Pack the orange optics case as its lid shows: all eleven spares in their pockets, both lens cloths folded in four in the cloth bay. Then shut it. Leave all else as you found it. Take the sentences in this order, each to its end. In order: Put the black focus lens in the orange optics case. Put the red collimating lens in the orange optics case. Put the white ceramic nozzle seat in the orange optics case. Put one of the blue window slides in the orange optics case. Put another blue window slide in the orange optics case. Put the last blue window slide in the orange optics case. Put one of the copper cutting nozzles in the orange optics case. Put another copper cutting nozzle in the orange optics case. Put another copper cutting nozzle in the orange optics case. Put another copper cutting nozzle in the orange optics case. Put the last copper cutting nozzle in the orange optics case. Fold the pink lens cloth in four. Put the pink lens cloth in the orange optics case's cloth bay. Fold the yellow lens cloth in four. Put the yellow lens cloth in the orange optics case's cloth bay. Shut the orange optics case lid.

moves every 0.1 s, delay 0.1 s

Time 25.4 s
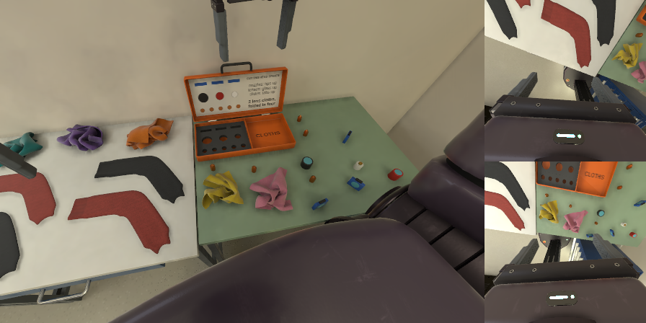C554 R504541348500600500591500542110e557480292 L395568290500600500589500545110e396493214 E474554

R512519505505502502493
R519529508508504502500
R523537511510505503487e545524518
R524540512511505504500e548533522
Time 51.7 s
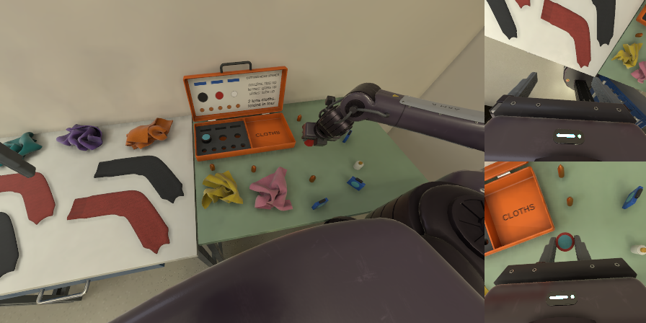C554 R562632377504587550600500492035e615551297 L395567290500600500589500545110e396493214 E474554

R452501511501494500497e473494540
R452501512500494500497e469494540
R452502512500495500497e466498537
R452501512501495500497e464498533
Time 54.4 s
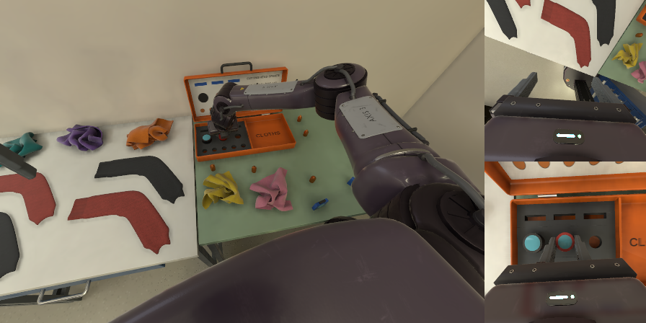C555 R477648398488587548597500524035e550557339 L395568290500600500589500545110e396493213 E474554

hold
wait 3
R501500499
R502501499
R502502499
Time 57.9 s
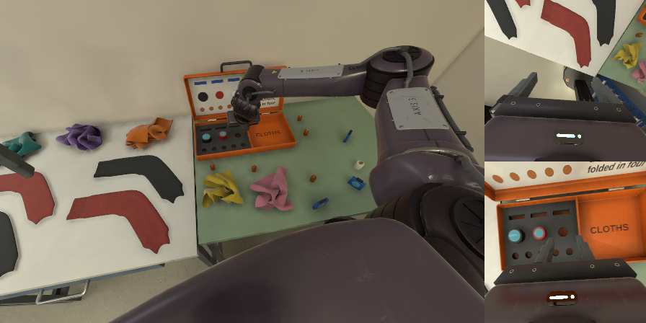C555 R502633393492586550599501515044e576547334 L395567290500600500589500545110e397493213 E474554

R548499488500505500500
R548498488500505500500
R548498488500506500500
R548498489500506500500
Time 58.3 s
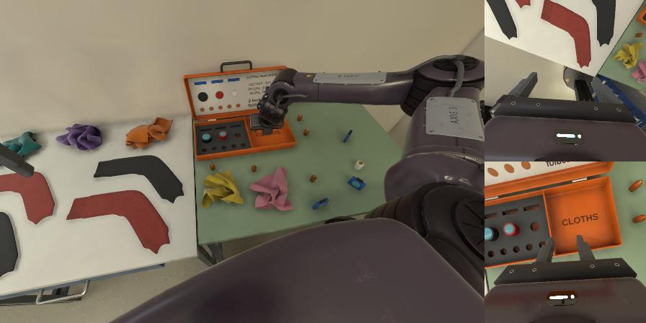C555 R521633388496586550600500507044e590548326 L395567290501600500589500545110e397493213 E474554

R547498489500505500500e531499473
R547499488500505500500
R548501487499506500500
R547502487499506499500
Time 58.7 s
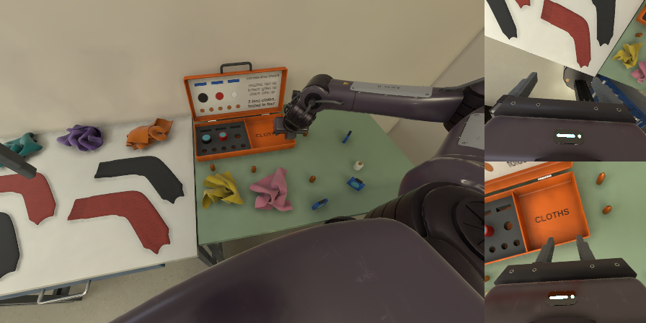C555 R542633384500586551600501499044e604549313 L395568290500600500589500545110e396493214 E474554

R547501487500506499500
R547503486500507500500
R547504485500507500500
R547505485501508500500
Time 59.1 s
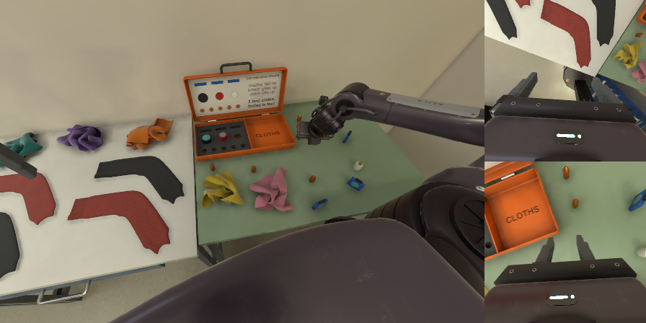C554 R563635378505587549599500489044e615551298 L395568290500600500589500545110e396493214 E474554

R546506485501508500500e513504465
R546507485500508500500e509504468
R546507485500508500500e507502470
R546508484500508500500e504500472
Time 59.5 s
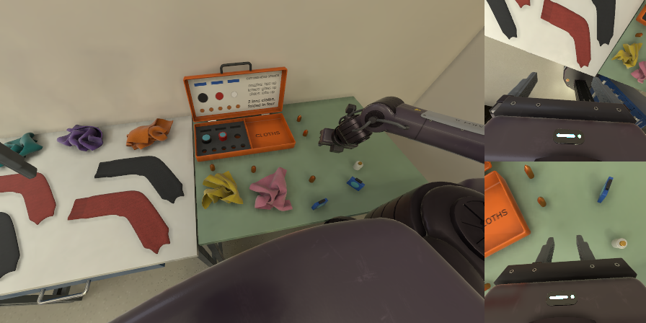C554 R584638372511586549597500477044e620552282 L395568290500600500589500545110e396493214 E474554

R546507484500508500500e504500473
R546507484500508500500e501501476
R544507485500507500500
R536505488500506499500
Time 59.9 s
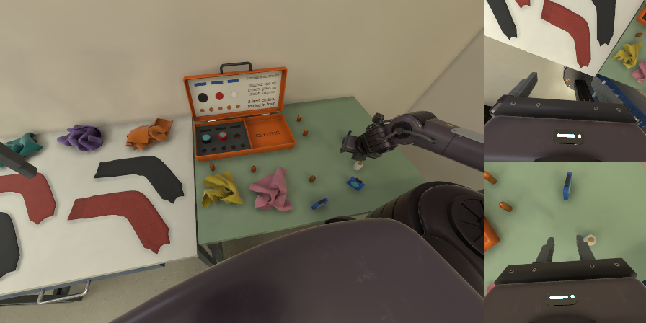C554 R605641366517587547594501466044e622552269 L395568290500600500589500545110e396493214 E474554

R525503491500505499500
R513501495
hold
hold
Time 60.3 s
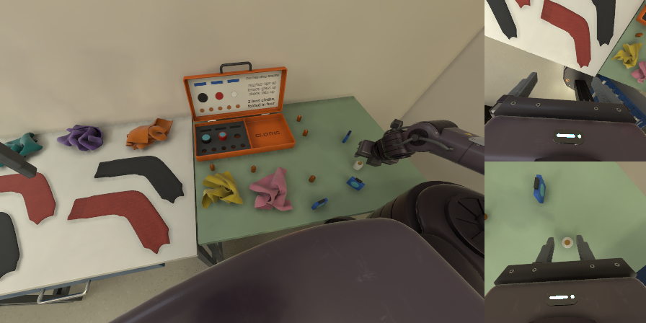C554 R616643362520587546591500459044e622551264 L395568290500600500589500545110e396493214 E474554

hold
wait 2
R498499498
hold
hold
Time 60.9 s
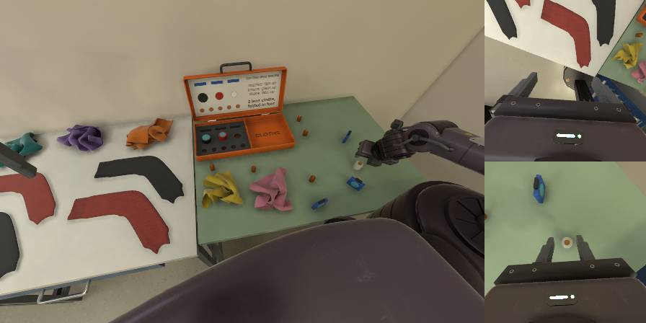C554 R616643362521587546591500459044e622551264 L395568290500600500589500545110e396493214 E474554

hold
R500506499
R500512499500500500497
R500515499
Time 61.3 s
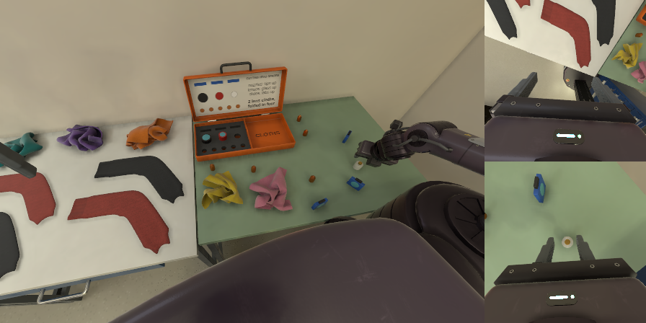C554 R616644362521587546591500459044e622551265 L395568290500600500589500545110e396493214 E474554

R501515499e500504506
R501514498
R500513498
R500508499
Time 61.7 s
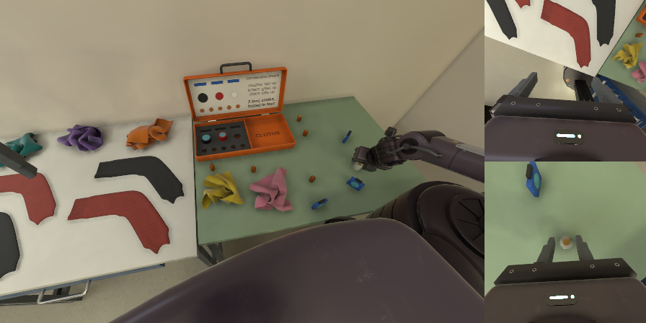C554 R616652362521587545591500459041e622552268 L395568290500600500589500545110e396493214 E474554

hold
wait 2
R499499498500500500497
R499499498500500500497
R500499499
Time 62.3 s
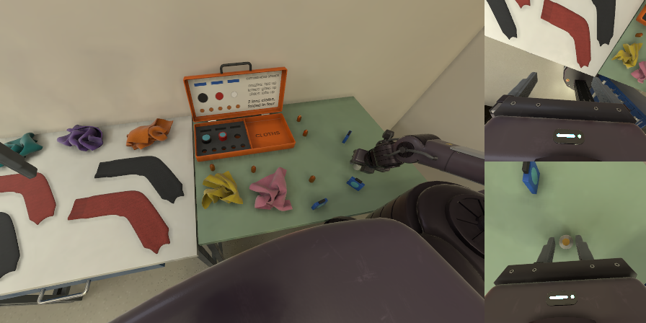C554 R616654362520587545591500459041e622552269 L395568290500600500589500545110e396493214 E474554

hold
R500498499501500500497
hold
R499499499500500500497
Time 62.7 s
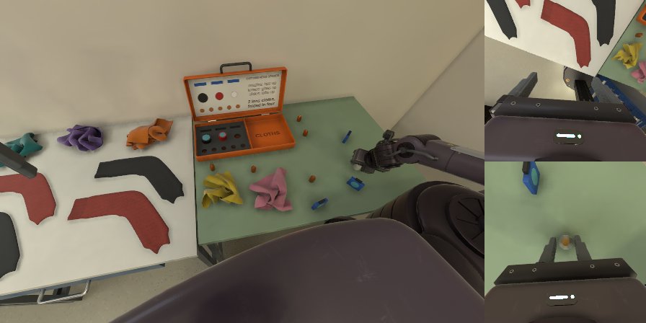C554 R617654362521586546591500459036e622552269 L395568290500600500589500545110e396493214 E474554

R499499499
R500499499500500500497
hold
R500499499500500500497
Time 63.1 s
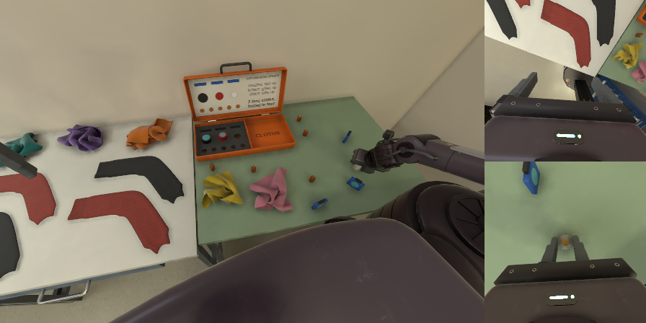C554 R617654362520587546591500459030e622552269 L395568290500600500589500545110e396493214 E474554

hold
R499499499500500500497
hold
R499499499500500500497
R500499499500500500497
R500499499500500500497
R500499498500500500497
R500499498500500500497
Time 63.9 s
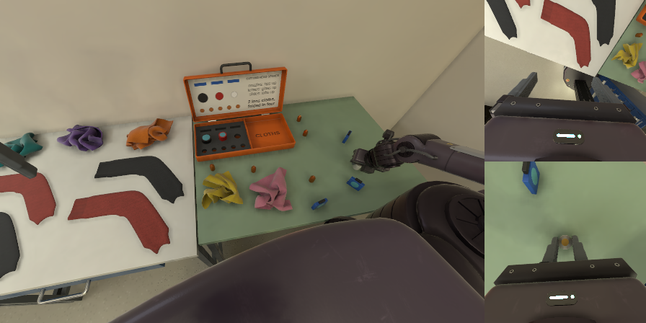C554 R617654362520587545591500459027e622552269 L395568290500600500589500545110e396493214 E474554

R499494499501500500497
R498486499501499500497
R497476500500498500497
R496467500500498500497e500499488
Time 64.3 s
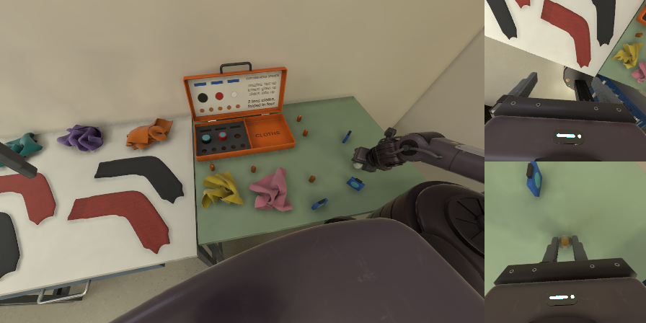C554 R616650362520587546592500460027e622552267 L395568290500600500589500545110e396493214 E474554

R488465503500497500497e500502492
R476468507500496500500
R465478512500494500497
R456489515500493500497
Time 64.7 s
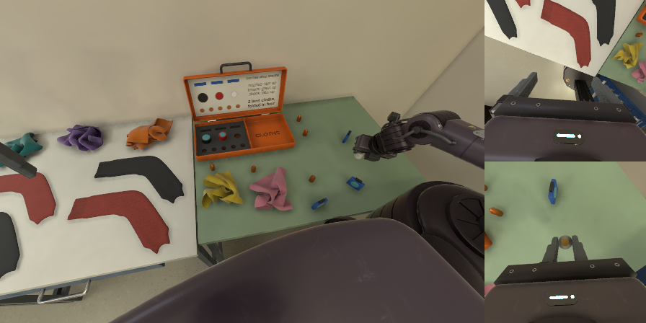C554 R606635366516587547594500467027e622551266 L395568290500600500589500545110e396493215 E474554

R452496516500493500497
R451498516500493500497
R451498515500493500497
R451498514500492500497
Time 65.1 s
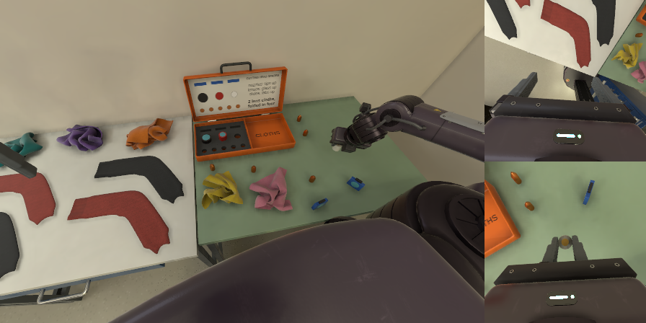C554 R585635373511587549597500477027e620551281 L395568290500600500589500545110e396493214 E474554

R451498514500492500497
R451498515500493500497
R451498515500493500497
R451498515500493500497
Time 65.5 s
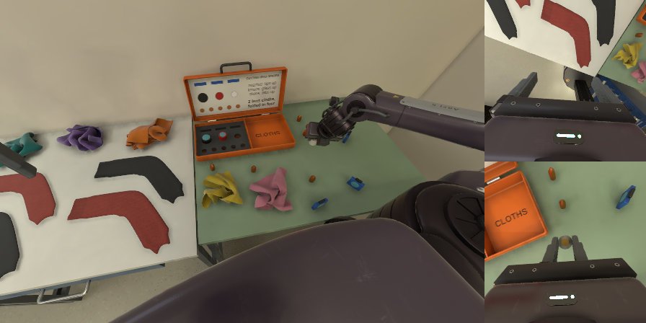C554 R566634379506587549599500487027e616551294 L395568290500600500589500545110e396493214 E474554

R451499515501493500497
R451500514501493500497e473497539
R451500514500493500497e469495538
R451499515500493500497e466497535
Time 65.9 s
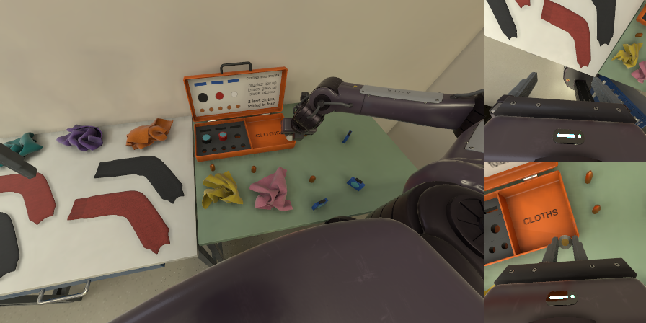C555 R542635387501587550600500499027e602550315 L395568290500600500589500545110e396493214 E474554

R452502513500494500497e465500532
R452502513501495500497e462500529
R451503513500494501497
R452503513500494501497
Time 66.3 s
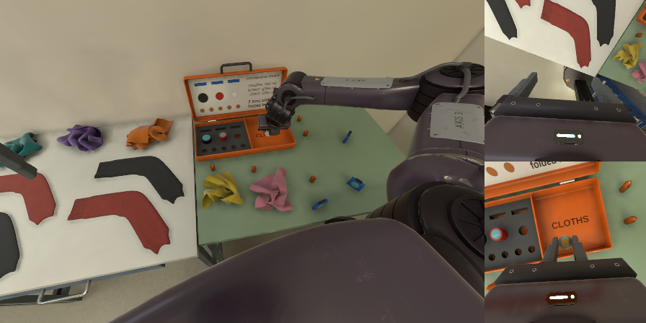C555 R520636394496587550600500508027e587550328 L395568290500600500589500545110e396493213 E474554

R452503513501494500497
R451502513501494500497
R456504511500495500497
R466508509500496500497
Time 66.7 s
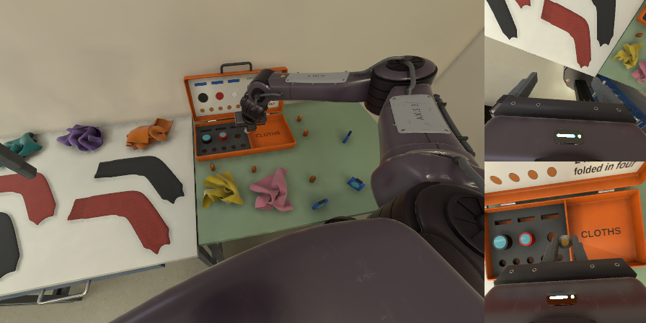C555 R502638399492587549599500516027e574551335 L395568290500600500589500545110e396493213 E474554

R479511506
R491512502
R498512500
R501512499
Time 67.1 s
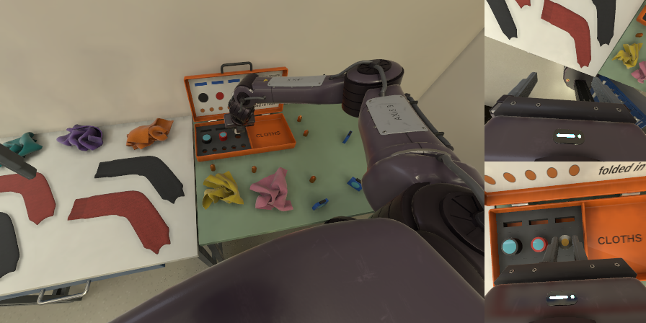C555 R494643401491587549598500518027e564554337 L395568290500600500589500545110e396493213 E474554

R501511498
R501508499
R500505499
hold
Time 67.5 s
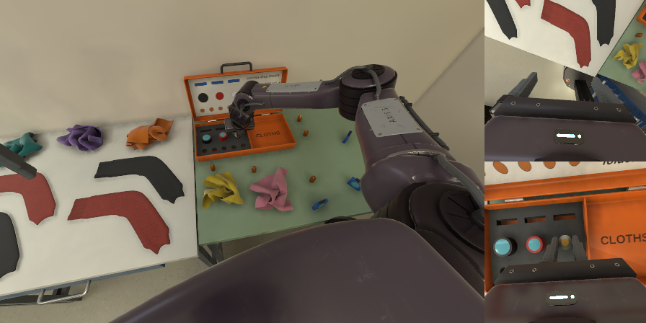C555 R494648401491587549598500519027e562556337 L395568290500600500589500545110e396493213 E474554

hold
R501498499
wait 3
R502499499
hold
hold
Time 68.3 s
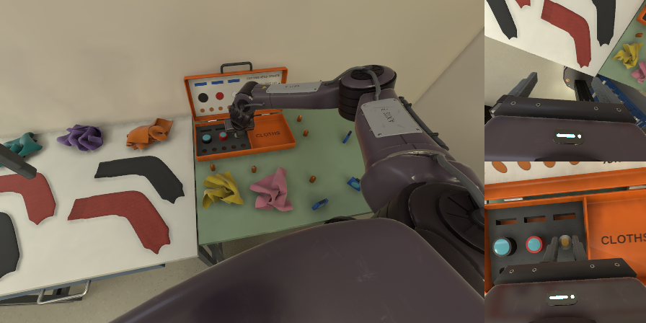C555 R494648401491587549598500519027e563557337 L395568290500600500589500545110e396493213 E474554

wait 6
R500499500
hold
R500500499
R500501499
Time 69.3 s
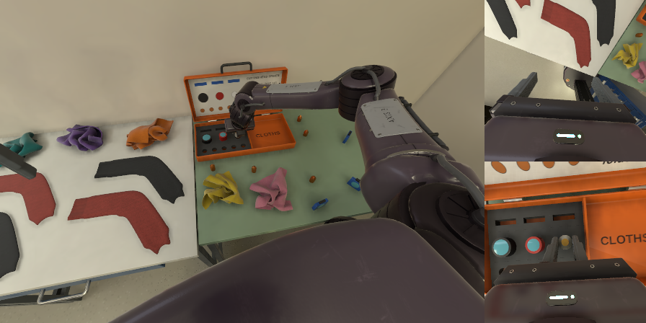C555 R494649402491587549598500518027e562557337 L395568290500600500589500545110e396493213 E474554

R500502499
R500503499
R501504499
R501504499
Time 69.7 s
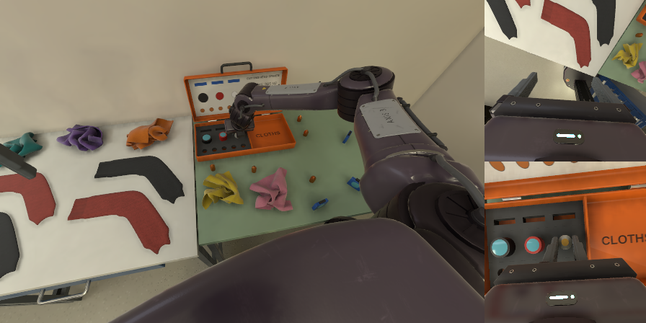C555 R494650402491587549598500518027e562557337 L395568290500600500589500545110e396493213 E474554

R500504499
R500504499
R501503499e495499501
R501501499
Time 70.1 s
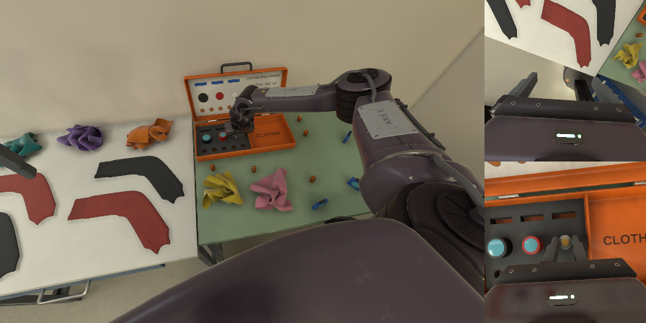C555 R494652402491587549598500519027e561559337 L395568290500600500589500545110e396493213 E474554

R500500499
hold
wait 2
R500500499500499500510
hold
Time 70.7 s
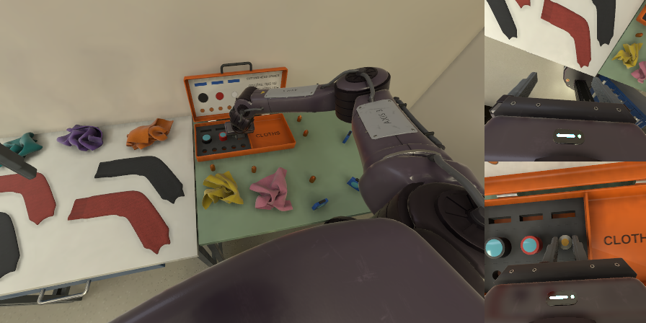C555 R494653402491587549598500519027e561558338 L395568290500600500589500545110e396493213 E474554

hold
hold
R501499499
hold
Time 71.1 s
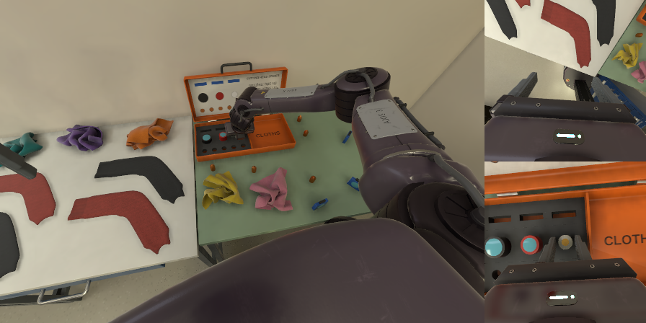C555 R494653401490587549598500519037e561558338 L395568290500600500589500545110e396493213 E474554

hold
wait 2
R500491499
R501481499
R502471499
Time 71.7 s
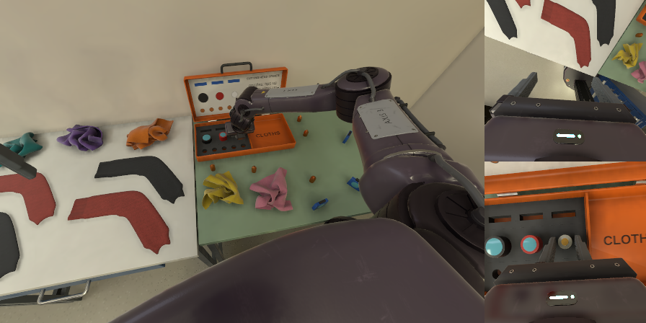C555 R494650401490587549598500519037e562556337 L395568290500600500589500545110e396493213 E474554

R506466499
R520470499500498500500
R535478499500495500500
R545488498500493500500
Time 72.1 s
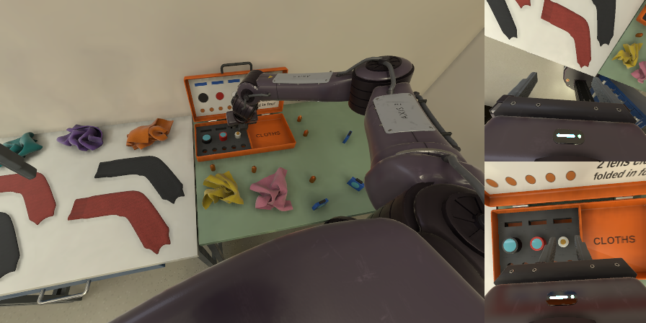C555 R498639402490586549598500521037e569552336 L395568290501600500589500545110e397493213 E474554

R548495498500493500500
R548497499500493500500
R548497499500493500500
R548497498500493500500
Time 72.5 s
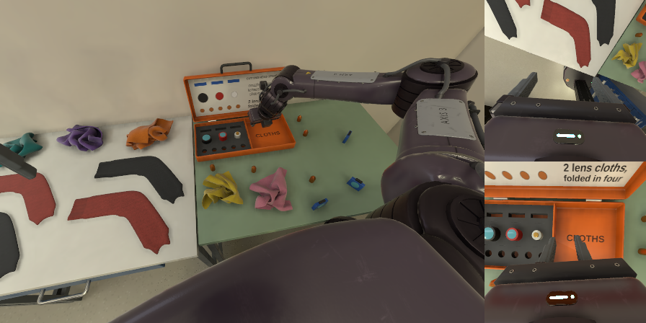C555 R520635401484586548595500532037e591550325 L395568290500600500589500545110e396493213 E474554

R549497498500493500500
R548497498500492500500
R548497498500493500500
R548497498500493500500
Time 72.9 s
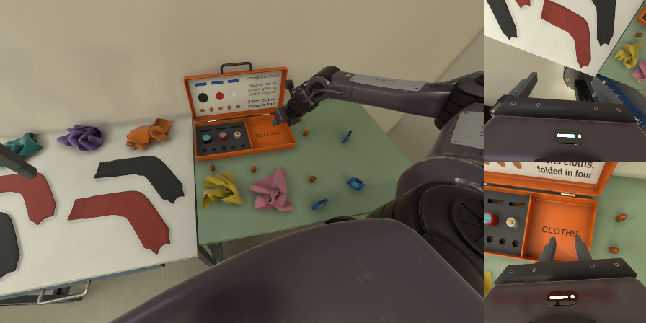C555 R539634401479586546591500542037e602550316 L395568290500600500589500545110e396493213 E474554

R549498498500493500500
R548500498500493500500
R548501498500493500506
R548501498500491500500
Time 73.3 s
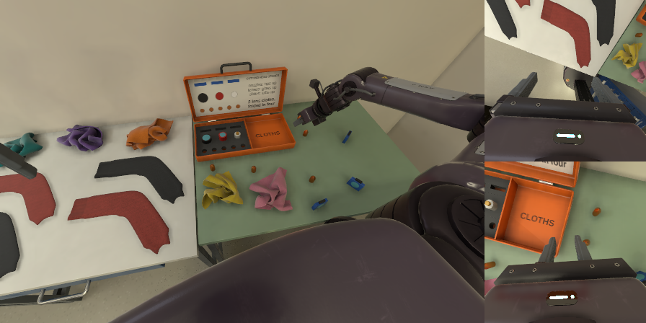C555 R561634401474586543586500551037e610550306 L395568290500600500589500545110e396493214 E474554

R548502498500490500514
R547504498500490500500
R547505497500490500521
R547506497500490500500
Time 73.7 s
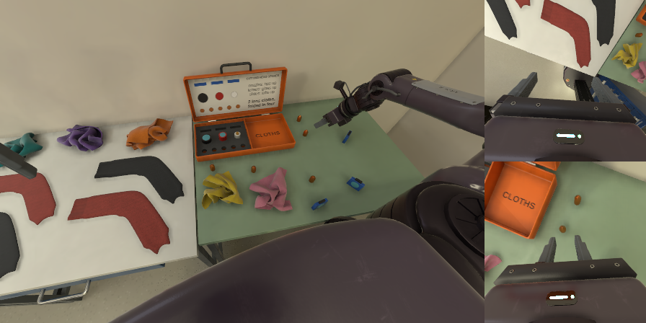C554 R582636400468586539578500563037e612551302 L395568290500600500589500545110e396493214 E474554

R547506498500490499528
R547507498500490499500
R545507498500490500504e482502525
R537506498500492500500
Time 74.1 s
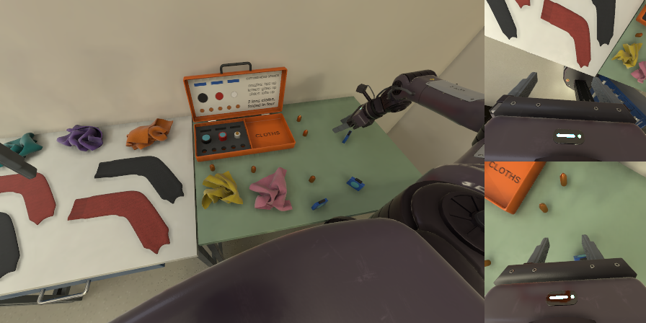C554 R606640399462586532565501576068e607552309 L395568290500600500589500545110e395494214 E474554

R526500500501495499500
R513501498500497499500
hold
R500499498
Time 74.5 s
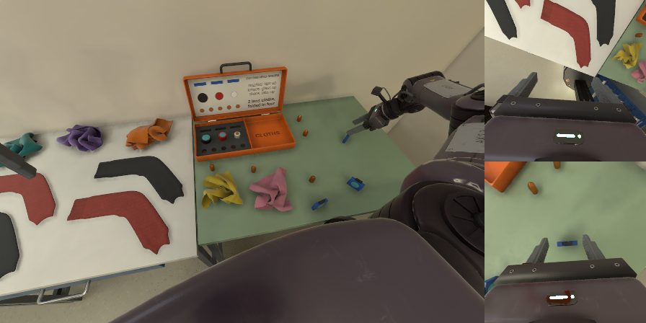C555 R615641399460587530559500581068e603553313 L395568290500600500589500545110e395493213 E474554

hold
hold
hold
R498498498
hold
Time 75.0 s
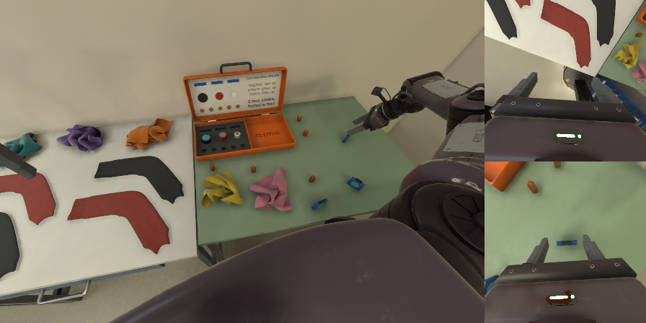C555 R616641399460587530559500581068e603553314 L395568290500600500589500545110e396493214 E474554

hold
R499498498
hold
hold
R500507499
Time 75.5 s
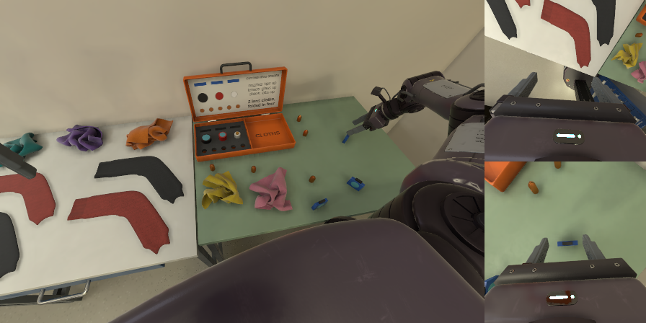C555 R615641399460587530559500580068e604553313 L395568290500600500589500545110e396493214 E474554

R500515499500501500496
R500517499
R500517499
R500517500501501500500
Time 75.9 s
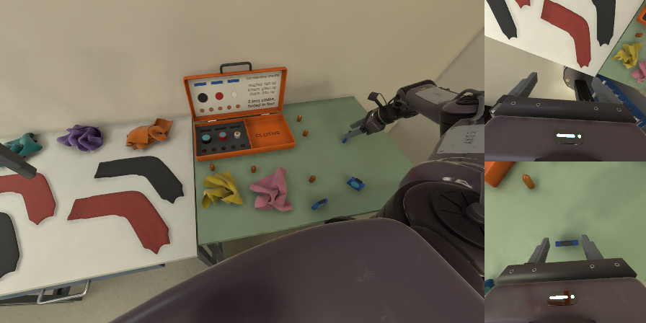C555 R615648400460587530560500580064e603556314 L395568290500600500589500545110e396493214 E474554

R500516500
R499509499
hold
hold
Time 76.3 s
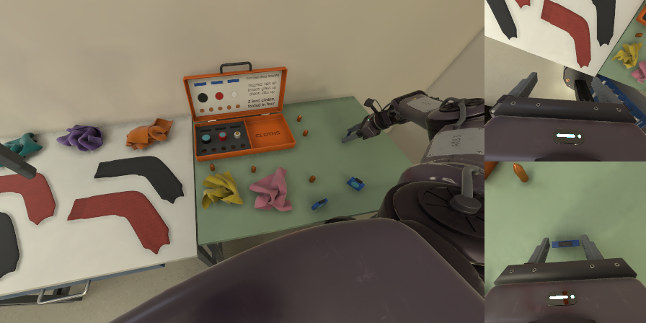C555 R616653400460587530561500579064e601560315 L395568290500600500589500545110e396493213 E474554

hold
hold
R500498499500500500497
R500498499500500500497
R499499498
